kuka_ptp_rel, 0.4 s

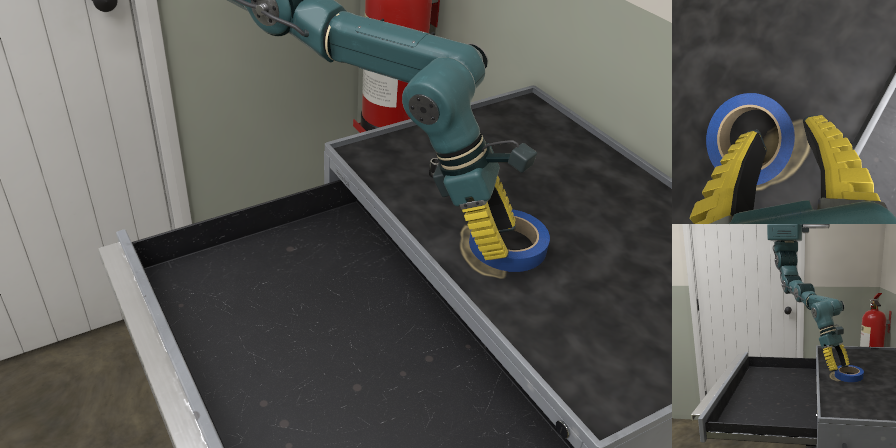R joints 63 35 33 24 9 -65 161, 266 -588 155, 32 -34 -88, -72 -69 0, 45. Torso joints 441. Base. Camera -286 -1164 812, 35 69 -64, 89 -45 0

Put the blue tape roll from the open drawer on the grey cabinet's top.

PTP_REL {A1 1.18, A2 -13.48, A3 17.30, A4 9.79, A5 -0.07, A6 -13.62, A7 0.92}
GRIP(44.2)
